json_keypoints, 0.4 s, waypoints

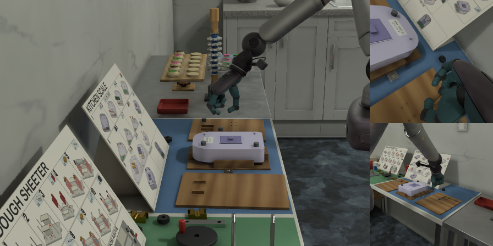R 533 -5 76, -1 -1 -100, 75 67 -1, 13, tips 18 27 107, 18 67 108, 7 43 74, -10 40 66, -22 39 59. Base. Camera 60 1636 641, 33 -89 -33, -94 -34 -2
{"arm": {"points": [534.1, -4.0, 196.0, 520.7, -15.9, 76.2, 545.2, 5.9, 75.8], "thumb": [17.7, 27.4, 106.8], "index": [17.6, 67.2, 107.6], "middle": [6.6, 43.2, 74.0], "ring": [-10.1, 39.9, 65.6], "little": [-21.7, 39.0, 59.3]}, "base": [0.0, 0.0, 0.000]}

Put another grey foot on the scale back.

{"arm": {"points": [558.8, -41.4, 142.9, 547.2, -54.3, 23.1, 568.4, -29.7, 22.8], "thumb": [17.8, 26.8, 107.5], "index": [17.6, 66.3, 107.6], "middle": [6.6, 43.2, 73.7], "ring": [-10.1, 40.2, 65.0], "little": [-21.5, 39.1, 59.3]}, "base": [-0.1, 0.0, 0.000]}
